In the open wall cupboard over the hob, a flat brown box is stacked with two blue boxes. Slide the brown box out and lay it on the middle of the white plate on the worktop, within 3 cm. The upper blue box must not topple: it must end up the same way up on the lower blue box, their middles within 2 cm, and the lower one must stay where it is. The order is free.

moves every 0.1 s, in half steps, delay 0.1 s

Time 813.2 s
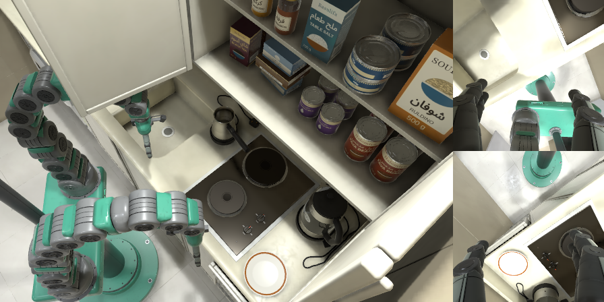C559 R476794336500600500485500599126t500425646i512574647m488574647e415718327 L425795436500600500515500401126t500575645i512426647m488426647e364712432

hold
R504494502501502497500t500506500i500494500m500494500 L502500499501500497500
R508486505503504493500t500512500i500489500m500489500 L503502498502498492500
R513474509504508488500t500511500i500489500m500489500 L508506497502498484500
R518462512506512484500t500509499i500490499m500490499 L509508496503498479500
R522452516508514478500t500507500i500489500m500489500 L513512491503496472500
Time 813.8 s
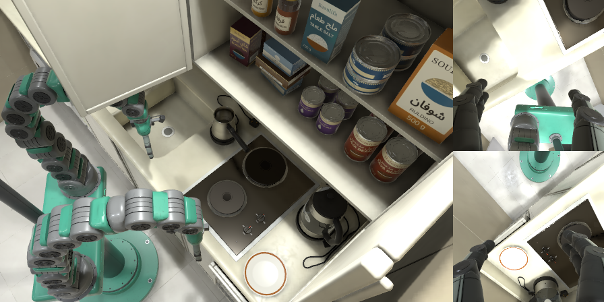C559 R479789337507600503491498600106t500438646i512561647m488561647e412716327 L427796436510600502516500401126t500575645i512426647m488426647e359712430

R527446516508516476500t500506500i500489500m500489500 L515514486504494466500
R525446517510518475500t500506500i500488500m500488500 L518510479507492462500
R526446519513518475500t500506500i500489500m500489500 L520508473508490461500
R529446519515516476500t500507500i500489500m500489500 L525502460508488461500
R528446518516516478500t500508500i500488500m500488500 L527494449508488461500
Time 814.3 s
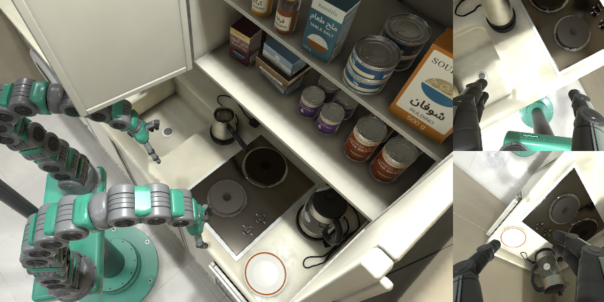C559 R487775342530595510505488599080t500447646i512544647m488544647e404712326 L433798429540591510524501403126t500575645i512426647m488426647e345716418

R527448516519516478500t500509500i500488500m500488500 L533482436509484466500
R528448518519514478500t500509500i500495500m500495500 L538466423508482469500
R527448516519514478500t500509500i500495500m500495500 L543450415508480471500e488528389
R526446519522514479500t500509500 L543440415506480477500
R528446518525514479500t500502500i500499500m500499500 L545432419505482485500
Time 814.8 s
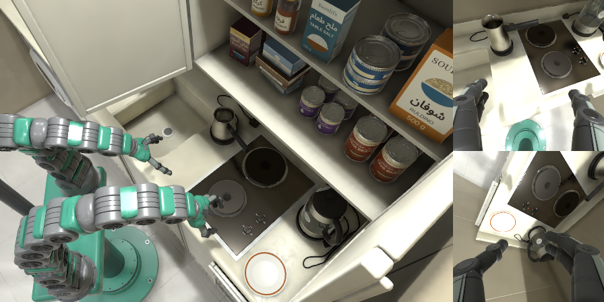C559 R495760347548585520514469594056t500460646i512534647m488534647e399710323 L443787410559576526540501408126t500575645i512426647m488426647e340723390

R527448516524512482500t500507499i500492499m500492499 L547428425504484488500e530508428
R527448516525510484500t500503500i500499500m500499500 L548422434504484488500e536496448
R527450516527510483500t500505499i500496499m500496499 L550416444504486488500e542496454
R525452517528510484500t500502500i500502500m500502500 L555412455505488490500e552500455
R525450517528508484500i500502500m500502500 L554410463507488488500e557498466
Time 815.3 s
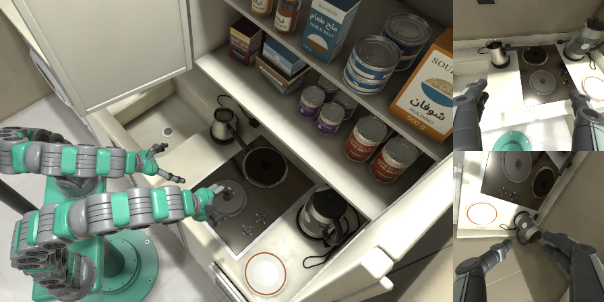C559 R502746352563571533518446582047t500466645i512530646m488530646e397709319 L456766394562569538553500415126t500575645i512426647m488426647e351724373

R527452516529506486500 L558408472507490486500
R529452515530506488500 L562406482509492485500
R527454516531506489500 L562404493511492484500
R525454517530504491500 L565406501512494482500
R527452516531504489500 L568406509513496480500
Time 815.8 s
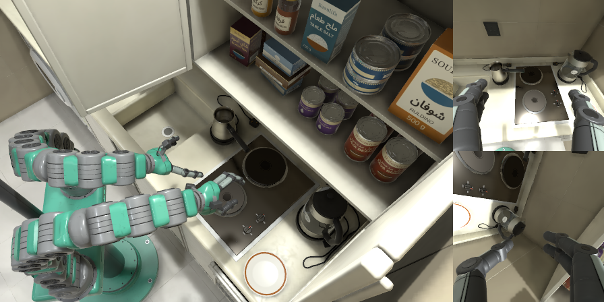C559 R509733357571554546515425564048t500466645i512532646m488532646e399710314 L472742389566557549560500420126t500575645i512426647m488426647e368722371

R526452514532504491500 L566408517515496479500
R525454517531502492500 L568412525516496478500
R526454514532502491500 L567410531517498475500
R527454516533500493500 L567414538519498474500
R524454515532500494500 L566414543520500473500
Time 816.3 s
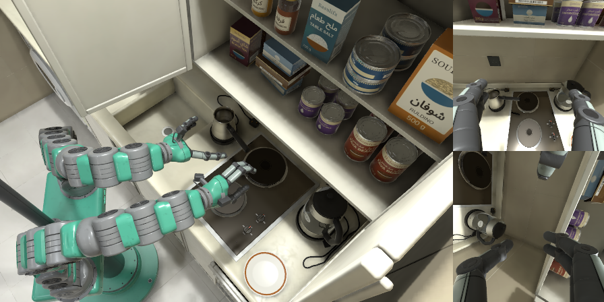C559 R516721361574534557511409540048t500466645i512532646m488532646e404713310 L489718395573536558562500422126t500575645i512426647m488426647e387724377

R526454514532498494500 L570420550520500473500
R526454514533498496500 L568420554522500472500
R526460514529496498500 L569424556524500470500
R521466515527496497500 L568424558525502469500
R515476509521498499500 L568426561525502469500
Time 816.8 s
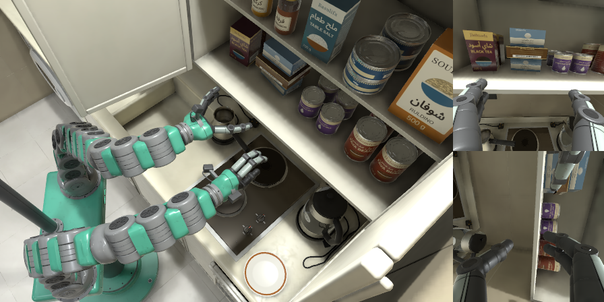C559 R523709365574516566508401514048t500466645i512532646m488532646e412717307 L507698407579506561561500421126t500575645i512426647m488426647e406731388

R509482506516498499500 L564428563525502469500
R505488504 L559438559522504472500
R503494501503500498500 L551448553520502475500
L534460542514502481500
L525472531510502486500
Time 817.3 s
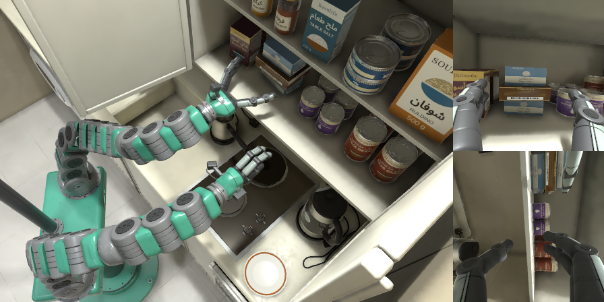C559 R524706366573511567508401507048t500466645i512532646m488532646e414718307 L520683419579479558559500420126t500575645i512426647m488426647e419736398

R500498500 L516482525506500491500
hold
hold
R500500500
hold
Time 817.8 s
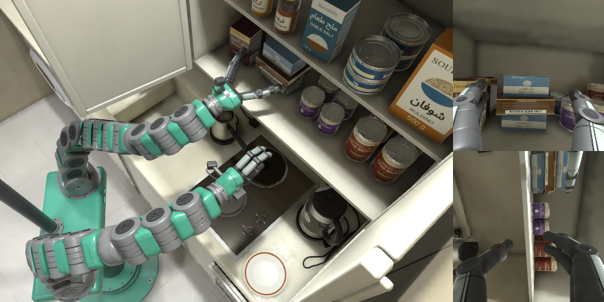C559 R524706366573510567508401507048t500466645i512532646m488532646e414718307 L522681422578474557559500420126t500575645i512426647m488426647e421737401

L504498507
L513496513502500499500
L526494522502502499500
L536490529501504497500
L544492538
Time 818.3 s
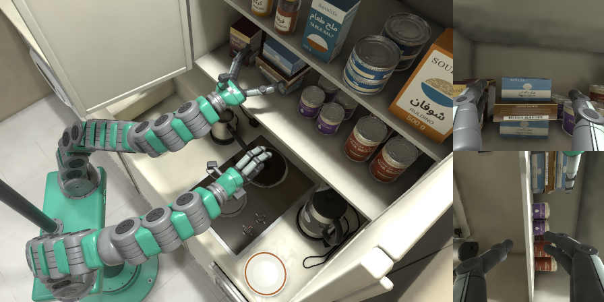C559 R524706366573510567508401507048t500466645i512532646m488532646e414718307 L527679427578473556558500419126t500575645i512426647m488426647e426738403

L545494537502502499500
L538496530
L529500527
L520500516
L511498510
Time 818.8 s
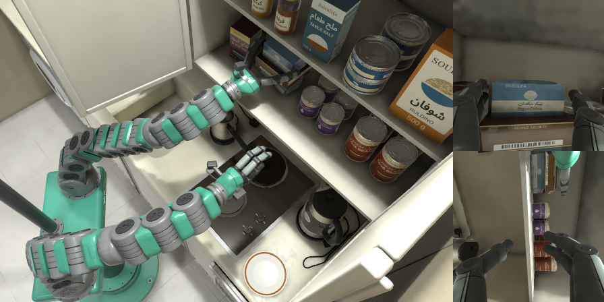C559 R524706366573510567508401507048t500466645i512532646m488532646e414718307 L536679435579473555558500418126t500575645i512426647m488426647e435740405

L508500505
hold
L500500500
hold
Lt500499500i500501500m500501500
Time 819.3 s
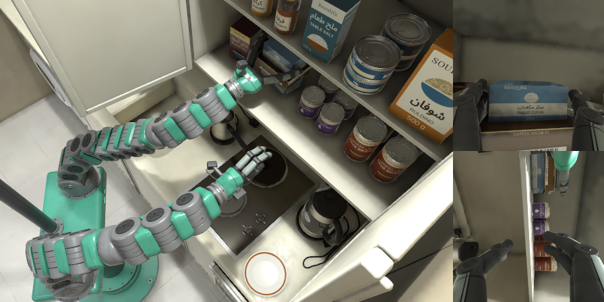C559 R524706366573510567508401507048t500466645i512532646m488532646e414718307 L537678435579472555558500418126t500575645i512426647m488426647e436741404

L500502500t500495500i500505500m500505500
L500504500
L500504500t500495500i500505500m500505500
Lt500496500i500504500m500504500
Lt500496500i500505500m500505500
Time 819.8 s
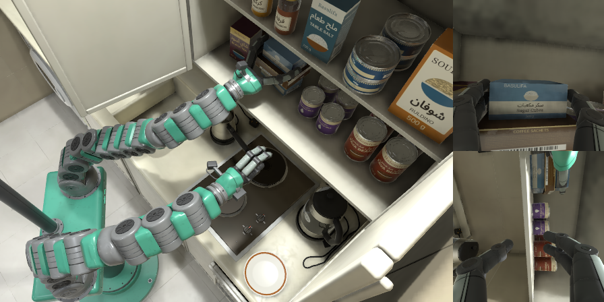C559 R524706366573510567508401507048t500466645i512532646m488532646e414718307 L537679435578472556558500418119t500569646i512433647m488433647e436741405

Li500504500m500504500
Lt500497500i500504500m500504500
Lt500497500i500504500m500504500
Lt500497500i500504500m500504500
Lt500502500i500504500m500499500
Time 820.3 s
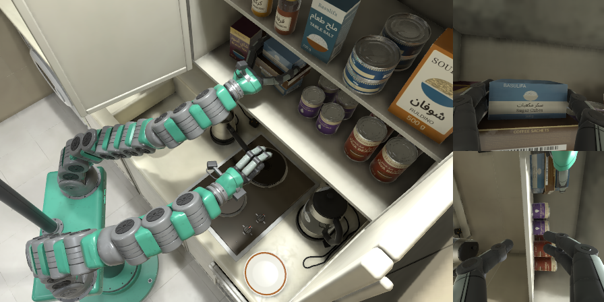C559 R524706366573510567508401507048t500466645i512532646m488532646e414718307 L537679435579472555558500418109t500565645i512439647m488438647e436741405

Lt500495502i500503501m500504501
Lt500484503i500510502m500512502
Lt500472502i500518502m500520502
L497496499501500497500t500473502i500520502m500521502
L491490494504500495500t500474501i500522501m500523501e496502505
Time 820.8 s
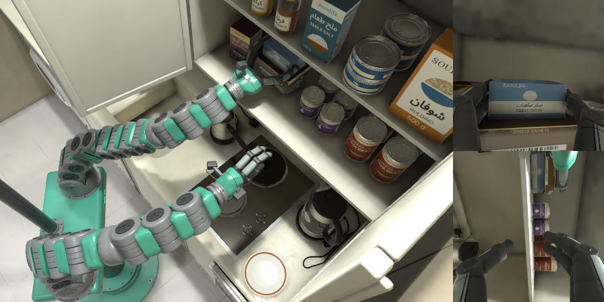C559 R524706366573510567508401507048t500466645i512532646m488532646e414718307 L537679435578472555558500418104t500561646i512440647m488439647e436742405

R499496506 L481482486504500495500t500476501
R496490517502500499500 L472474478505500497500
R493484533503500498500 L460466471
R490476547504500495500 L448464464
R487470558506500494500 L433462462e450474489
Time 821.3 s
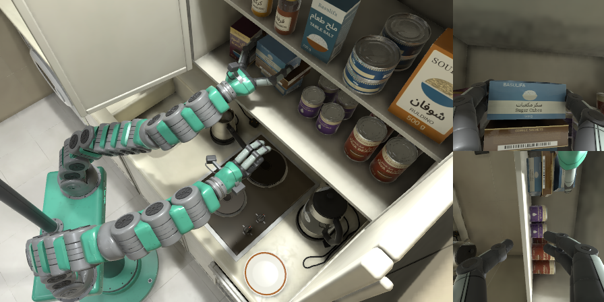C559 R523703372573508567506400505048t500466645i512532646m488532646e413717311 L528673428578469555558501418104t500561646i512440647m488439647e430739403

R485466569506500494500 L425466468e450480499
R483462573506500494500 L423472473e460496509
R483462570505500492500 L424482485e479514519
R486464566506500491500 L425488491e489524524
R490468573507500493500 L420490497e488526522
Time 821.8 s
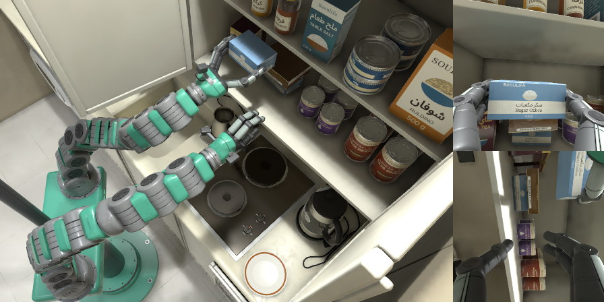C559 R519693390574501568500400501048t500466645i512532646m488532646e412715323 L508667422578469554558501418104t500561646i512440647m488439647e422739406

R491470586506500494500 L410488496e482520516
R501480590504502495500 L412490500e479514511
R511494591 L421492499e478510507
R516506580 L435492502
R513504565 L447490499
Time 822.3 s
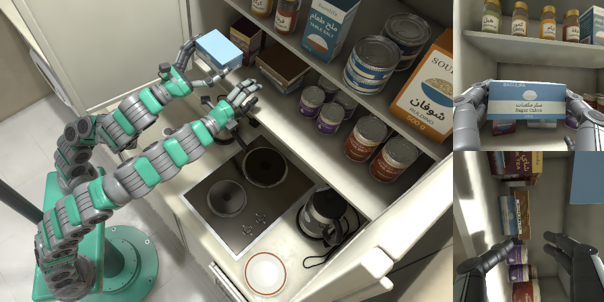C559 R520689413574497567498400498048t500466645i512532646m488532646e416717341 L486665420578469554557501418104t500561646i512440647m488439647e417743408

R509504547 L462494500
R507506533 L472494501
R502500518 L484496501
hold
hold
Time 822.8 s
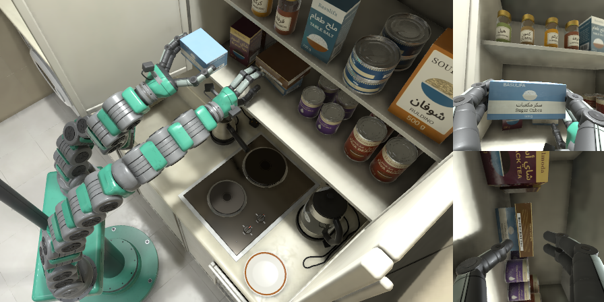C559 R521690421574497567497400498048t500466645i512532646m488532646e418719347 L480665420578469555558501418104t500561646i512440647m488439647e415743408

hold
R510500508 L502498499501500497500
R521502518
R533506529500498500500
R542508535
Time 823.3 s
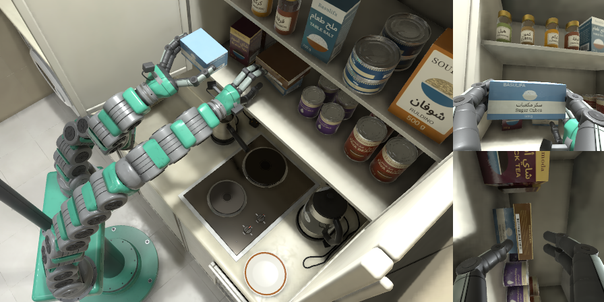C559 R525690424574497568498400498048t500466645i512532646m488532646e424722351 L480665420577468555558500418104t500561646i512440647m488439647e415743408

R539502532 L501498502
R529504527
R516498518
R512502511
R505496504
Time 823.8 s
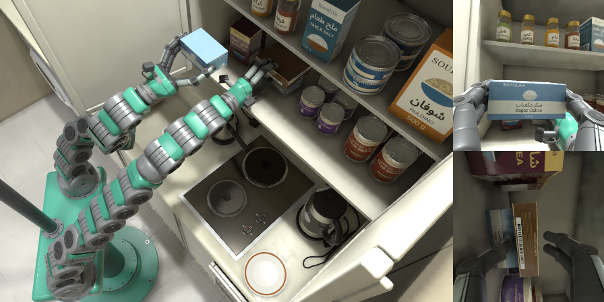C559 R531690430574497568498400498048t500466645i512532646m488532646e437732358 L480665420577468555558500418104t500561646i512440647m488439647e415743408

R504502502
hold
hold
Rt500503500i500497500m500497500 L500498500
Rt500505500i500495500m500495500
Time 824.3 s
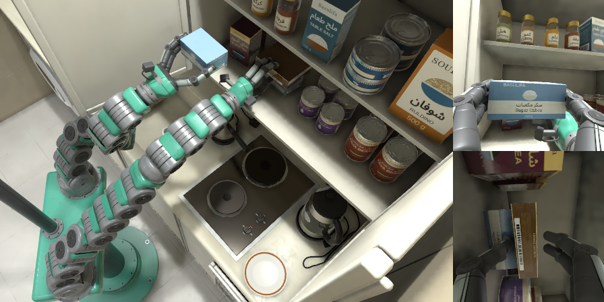C559 R531690430574497568497400498048t500467645i512531646m488531646e437732358 L480665420577468555558500418104t500561646i512440647m488439647e415743408

hold
Rt500505500i500495500m500495500
Rt500505500i500495500m500495500
Rt500499500i500495500m500495500
Rt500499500i500495500m500495500
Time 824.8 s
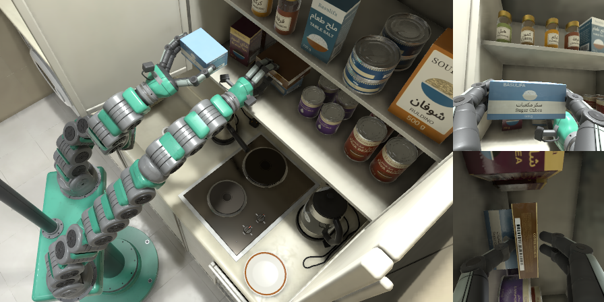C559 R532690430573497568497400498035t500472646i512524646m488524646e437732358 L480665420577468555558500418104t500561646i512440647m488439647e415743408

Ri500495500m500495500
Ri500495500m500495500
Ri500499500m500499500
Rt500506499i500497499m500497499
Rt500512496i500493497m500493497
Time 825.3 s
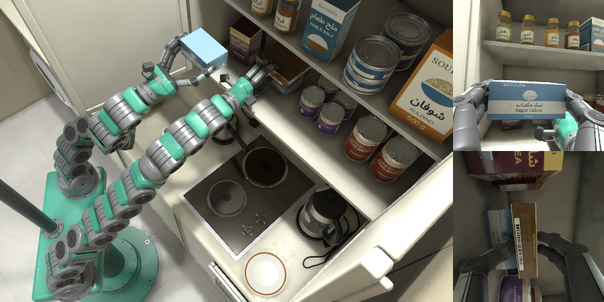C559 R532690430573496568497400498033t500471646i512521647m488521647e437733358 L480665420577468555558500418104t500561646i512440647m488439647e415743408

Rt500517495i500489496m500489496
Rt500515495i500489496m500489496
Ri500488497m500488497
hold
hold
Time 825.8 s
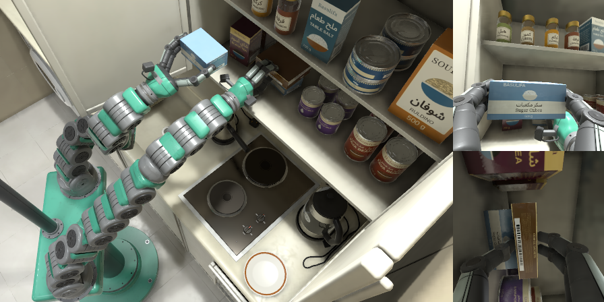C559 R532690430573496568497400498029t500473645i512520646m488520646e437732358 L480665420577468555558500418104t500561646i512440647m488439647e415743408

R491498494m500489496
R482496483
R469494470
R457492459
R444492450
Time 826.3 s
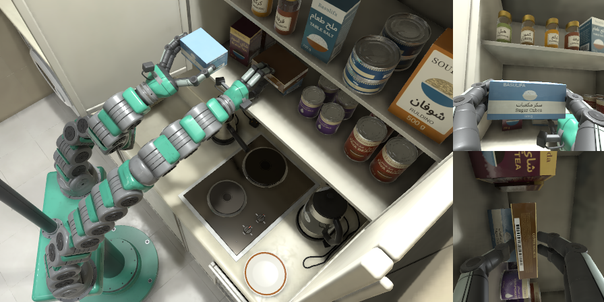C559 R526689424573496568497400497029t500473645i512519647m488519646e426723352 L480665420577468555558500418104t500561646i512440647m488439647e415743408

R435490444
R429488434
R422494431
R419500426
R419506426
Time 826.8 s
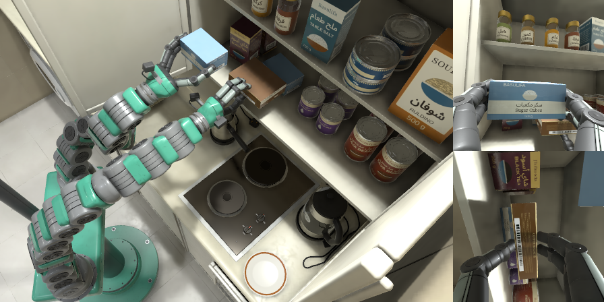C559 R509688409573496568497400497029t500473645i512519647m488519646e407713337 L480665420577468555558500418104t500561646i512440647m488439647e415743408

R421520425498502501500e411482424 L507500500
R427530423499504503500 L514500500500500500500
R453554428499512506500 L522502500
R482576438497520507500 L528502499500500500500
R509590447497526507500 L534504502
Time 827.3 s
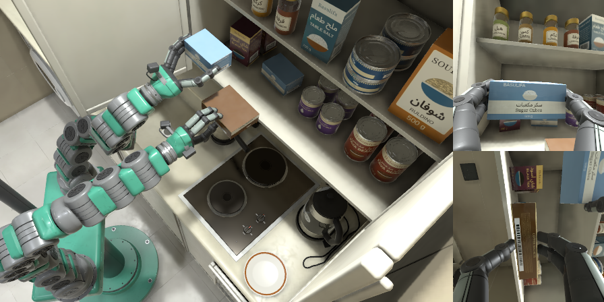C559 R492700389578498562499400498029t500473645i512519647m488519646e383711315 L485665420577468555558500418104t500561646i512440647m488439647e417743408

R524596452498528508500 L539506501498500501500
R527598454498530508500 L546508501
R530598454500532507500 L553508501498500501500
R533598455500532507500 L557508499498500501500
R533600455498532508500 L559510500
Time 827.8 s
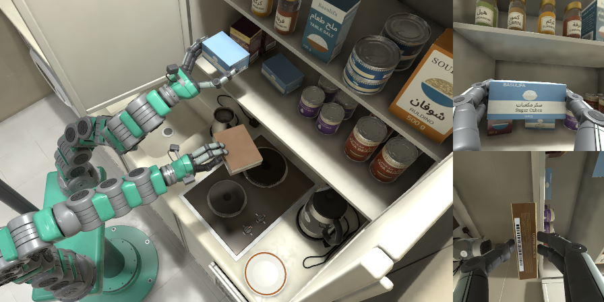C559 R498726376591503540504400498029t500473645i512519647m488519646e380716317 L497668421578471556558500419104t500561646i512440647m488439647e420741406

R532598453498532508500e509518547 L560510502498500501500
R532602453499532510500e516520547 L561510499498500501500m500524502
R533598455500532507500 L560510502e494472480
R533598455500532507500 L560510502500500500500e493468474
R531600456500532507500 L554512510498500501500e504478476
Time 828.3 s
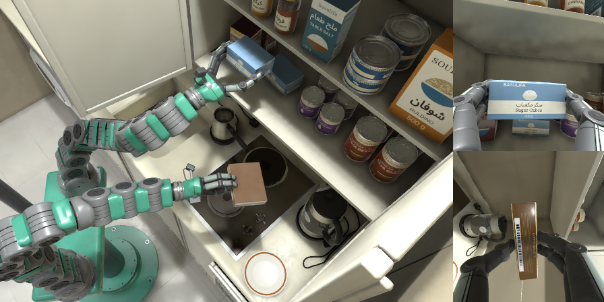C559 R506752364598510515511401496029t500473645i512519647m488519646e385722326 L513670421577472558560499420104t500561646i512440647m488439647e420735401

R530598454500532507500 L558518513e525498487
R531596456500532507500 L553522520500500500500e538514500
R533600455500532507500 L548522524e540522507
R532600458500532507500 L542522528
R531598456499532506500 L537520524
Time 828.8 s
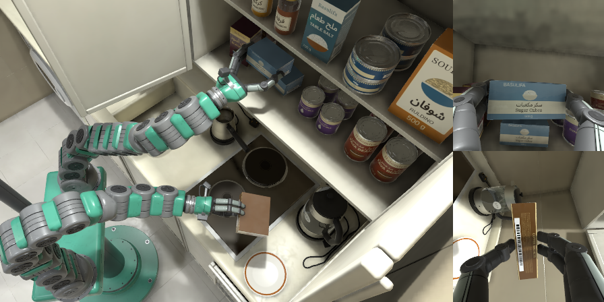C559 R513778352598517488516402493029t500473645i512519647m488519646e398731337 L527676427577473558559499420104t500561646i512440647m488439647e428738401

R532600458497532507500 L532518524
R534598457499532506500 L529514519
R534600457500532507500t500515496i500488495 L521510515
R531598456500530507500 L518508512
R531592459499528506500 L515508512
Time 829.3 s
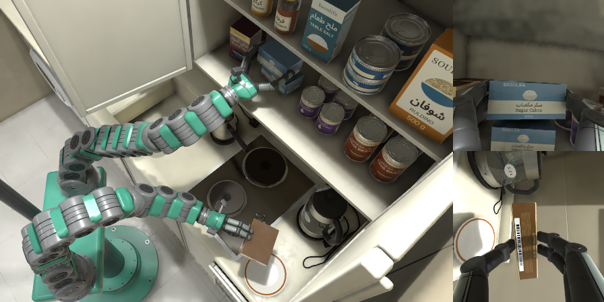C559 R521804340590523462521403489029t500473645i512519646m488519646e418744346 L534680432577473558559499420104t500561646i512440647m488439647e435742403

R528582466499526503500 L510506508
R524570470499522503500 L505502504
R520556475499518503500
R514540481499514503500 L502500499
R510526489500510500500
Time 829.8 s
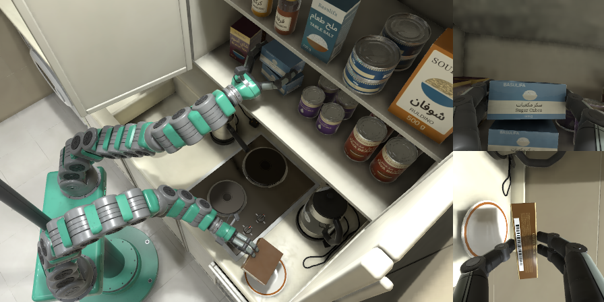C559 R526821332580526447522404486029t500473645i512519646m488519646e432756350 L535681433577473558559499420104t500561646i512440647m488439647e436743404

R507510496
hold
hold
R500500500
hold
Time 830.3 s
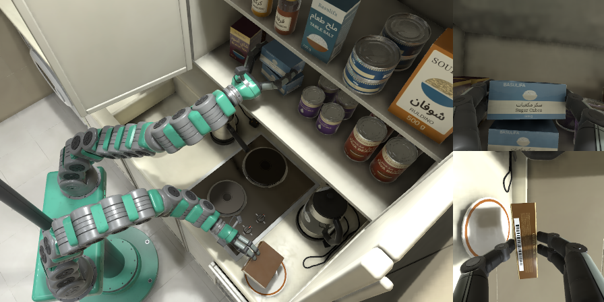C559 R527823331579526445521403485029t500473645i512519646m488519646e433757351 L535681433577473558559499420104t500561646i512440647m488439647e436743403

R502502499500500500500 L501500502500500500500
R508508495501500502500 L502504503
R515518490502500503500 L503508505498500501500
R520530487503500505500 L506512506e498498504
R524538485504500507500 L508514505499500503500e498498504
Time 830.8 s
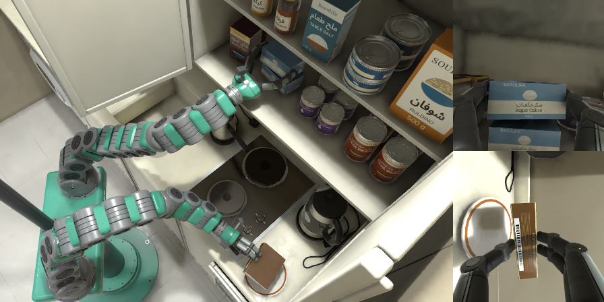C559 R530827330579529446524404483029t500473645i512519646m488519646e437759350 L536683434577475558560498420104t500561646i512440647m488439647e436743404

R525540484504500507500 L506514506499500503500
R520538487503500505500 L504512507498500501500
R510532494502500503500 L502510503
R502524496 L501510502
R499516498 L500508500
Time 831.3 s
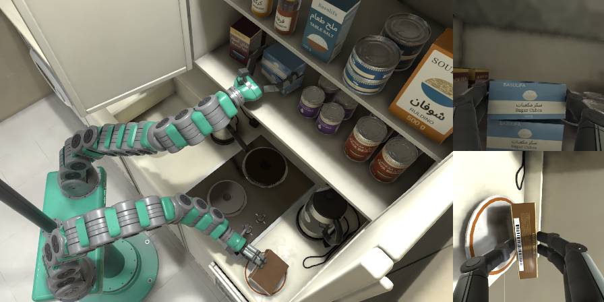C559 R534836327577534446528406481029t500473645i512519646m488519646e442764348 L537687434578476558560498420104t500561646i512440647m488439647e437745406

R500510500
hold
L503502501
R500500500
hold
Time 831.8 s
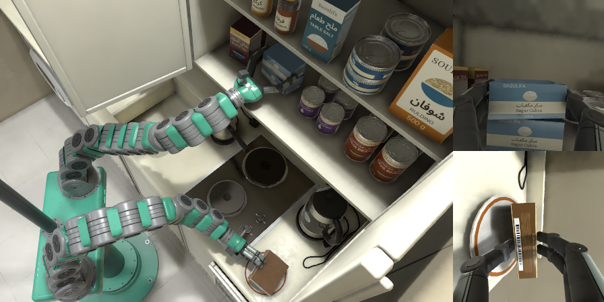C559 R534837327577534446528406481029t500472645i512519646m488519646e443765348 L537688434578476558560499420104t500561646i512440647m488440647e437746407

hold
R500500500501500502500t500510498i500493498m500494498 L498502501t500484501i500514501m500515501
R500500500502500503500t500502500i500498500m500498500 Lt500496501i500503501m500504501
R502502499505500508500t500499500i500501500m500501500 Lt500501500i500499500m500499500
R504504495509500513500t500499500i500502500m500502500 Li500498500m500498500
